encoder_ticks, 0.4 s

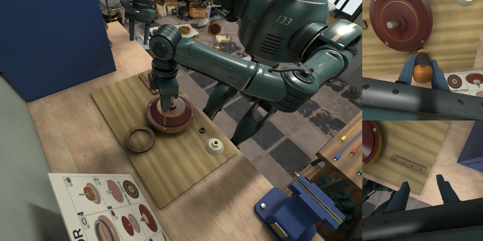R joints 88 78 -78 113 -86 79 0, 447 -333 193, 28 20 -94, 57 -82 0, 54. L joints 97 10 -87 65 -86 97 -143, 542 27 206, 1 0 -100, 32 95 0, 30. Torso joints 440. Base. Camera 750 355 667, -38 -43 -82, -82 57 8
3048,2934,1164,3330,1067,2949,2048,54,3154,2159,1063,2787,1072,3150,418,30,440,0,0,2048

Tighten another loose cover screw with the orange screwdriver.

3048,2934,1164,3329,1067,2949,2048,54,3152,2160,1068,2788,1070,3152,257,19,440,0,0,2048
